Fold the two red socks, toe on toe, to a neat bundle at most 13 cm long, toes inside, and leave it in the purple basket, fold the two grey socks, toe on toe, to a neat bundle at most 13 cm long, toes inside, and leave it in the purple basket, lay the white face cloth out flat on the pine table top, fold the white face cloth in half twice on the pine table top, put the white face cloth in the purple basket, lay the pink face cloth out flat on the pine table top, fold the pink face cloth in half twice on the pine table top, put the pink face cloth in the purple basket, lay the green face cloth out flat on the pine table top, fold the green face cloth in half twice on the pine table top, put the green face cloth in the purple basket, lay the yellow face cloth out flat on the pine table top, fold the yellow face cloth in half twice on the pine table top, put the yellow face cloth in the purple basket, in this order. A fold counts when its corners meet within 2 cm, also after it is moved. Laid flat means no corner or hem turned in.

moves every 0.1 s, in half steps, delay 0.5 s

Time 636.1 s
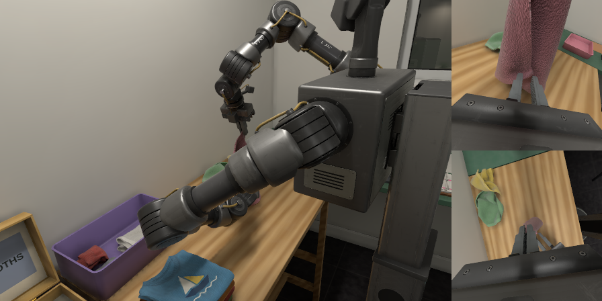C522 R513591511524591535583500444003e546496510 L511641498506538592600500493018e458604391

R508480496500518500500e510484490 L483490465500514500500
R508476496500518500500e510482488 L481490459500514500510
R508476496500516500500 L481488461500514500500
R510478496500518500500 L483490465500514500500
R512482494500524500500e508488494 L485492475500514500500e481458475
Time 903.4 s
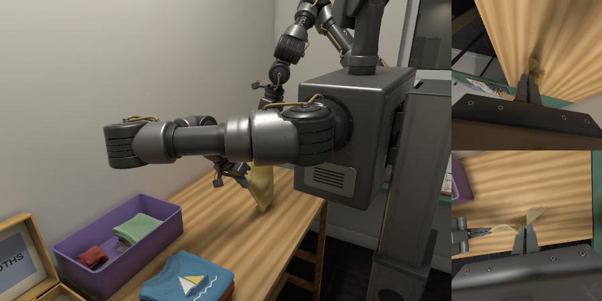C522 R531588509479597513554501584003e578481536 L512625471544583534426512566003e443556401

R510506492494540494500e490498490 L497476478488498510500
R510506490494538496500 L495476478488498510500
R510506492494538496500 L497476478490498510500
R512506492494538494500 L497476478490498510500
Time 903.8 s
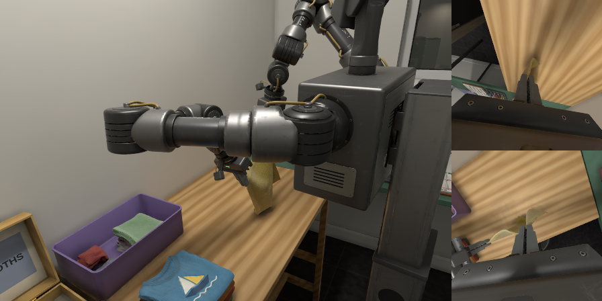C522 R534589508486598515575501566003e576480533 L511621467537588528424511564003e443548403

R512506490494540494500 L499476478490498510500
R510508490494540496500 L497476478490498510500
R510508488494538498500 L497474480490498510500
R510510488494538500500e496504502 L497472480490498512500e517446515
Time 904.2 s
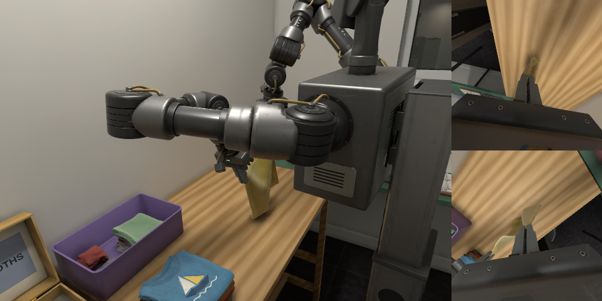C522 R536590507493599514590500544003e573480531 L510616462531592522422511562003e445540406

R511510486494538500500e496504502 L499470478490498512500
R511510486494540500500 L501468478490498510500
R511510486494540500500 L499468478488498510500
R511510486494540500500 L499470480488498510500
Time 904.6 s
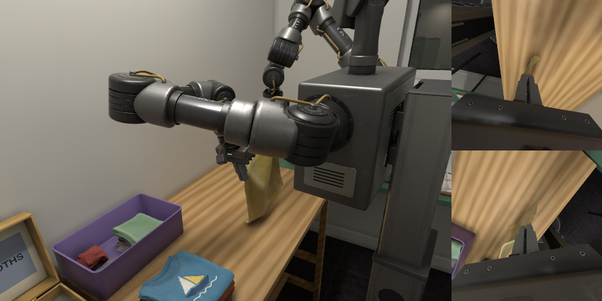C522 R538591505500599511598498519003e572482532 L509611458525596516421510560003e447532409

R511510486494538500500 L499472480490498510500
R510510488494538500500 L499474482490498510500
R508508488494538500500 L499476482490498510500
R506506490494540500500 L499478486490498510500
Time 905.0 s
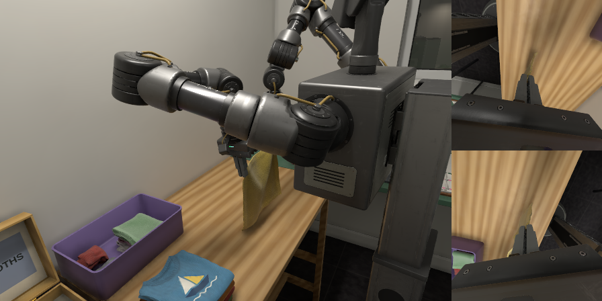C522 R540593502503600506600498492003e571483533 L509606454517598510419508558003e450522411

R504506492494538498500e504504508 L498482488490498510500
R502504496496524498500e502502502
hold
hold
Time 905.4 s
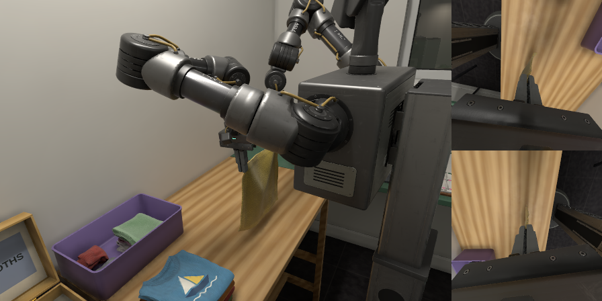C522 R542596500504600501594497466003e571485535 L509600450511599503418507557003e454513413

hold
hold
hold
R502500500
